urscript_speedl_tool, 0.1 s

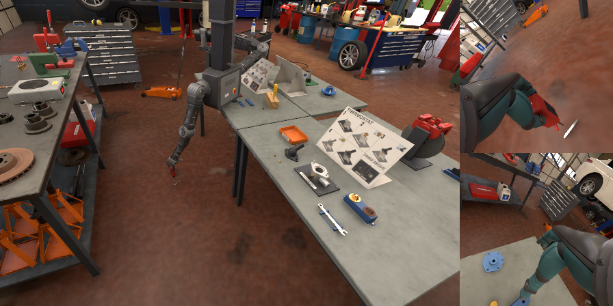R -104 595 2226, 0 100 0, -83 0 56, 96, tips 15 -12 123, 21 106 124, 4 106 125, -13 107 122. L -497 1473 1551, 0 100 0, 53 0 -85, 36, tips 14 -21 124, 21 -71 125, 4 -72 125, -12 -65 121. Base. Camera 1670, 3 63 78, 100 -4 0

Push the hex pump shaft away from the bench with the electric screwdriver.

speedl(in_tool([0.000, 0.000, 0.000, 0.00, 0.00, 0.00]), a=5) # right
rq_move(0) # right
set_thumb([0.000, 0.000, 0.000]) # right
set_index([0.000, 0.000, 0.000]) # right
set_middle([0.000, 0.000, 0.000]) # right
set_ring([0.000, 0.000, 0.000]) # right
speedl(in_tool([0.002, 0.004, -0.033, 0.00, 0.00, 0.00]), a=5) # left
rq_move(200) # left
set_thumb([0.000, 0.000, 0.000]) # left
set_index([0.000, 0.000, 0.000]) # left
set_middle([0.000, 0.000, 0.000]) # left
set_ring([0.000, 0.000, 0.000]) # left
set_base([0.000, 0.000, 0.00])
